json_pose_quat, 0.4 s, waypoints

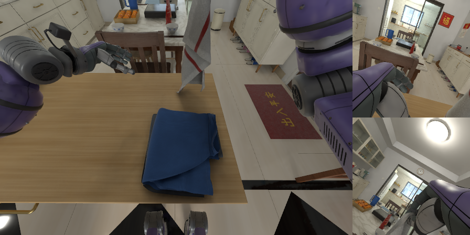R 657 -83 1220, 71 18 -69, 67 16 73, 0, tips 14 50 120, 21 60 126, 4 51 122, -12 50 122. L 572 159 985, 28 -76 -59, -95 -31 -7, 71, tips 15 -4 124, 21 -90 126, 4 -90 125, -12 -91 122. Base. Head 0 54. Camera 182 0 1215, 58 0 -81, 0 -100 0
{"right": {"position": [0.657, -0.083, 1.220], "rotation": [0.242, 0.566, 0.723, 0.313], "gripper": 0.000, "thumb": [0.014, 0.050, 0.120], "index": [0.021, 0.060, 0.126], "middle": [0.004, 0.051, 0.122], "ring": [-0.012, 0.050, 0.122]}, "left": {"position": [0.572, 0.159, 0.985], "rotation": [0.243, 0.711, -0.537, 0.384], "gripper": 0.071, "thumb": [0.015, -0.004, 0.124], "index": [0.021, -0.090, 0.126], "middle": [0.004, -0.090, 0.125], "ring": [-0.012, -0.091, 0.122]}, "base": [0.000, 0.000, 0.000], "head": [0.000, 0.951]}

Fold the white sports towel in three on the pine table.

{"right": {"position": [0.657, -0.082, 1.232], "rotation": [0.246, 0.557, 0.725, 0.320], "thumb": [0.021, 0.080, 0.101], "index": [0.019, 0.032, 0.113], "middle": [0.005, 0.044, 0.119]}, "left": {"position": [0.569, 0.162, 0.992], "rotation": [0.263, 0.726, -0.511, 0.378], "gripper": 0.072, "thumb": [0.015, -0.003, 0.124], "index": [0.021, -0.089, 0.126], "middle": [0.004, -0.089, 0.125], "ring": [-0.012, -0.090, 0.122]}}
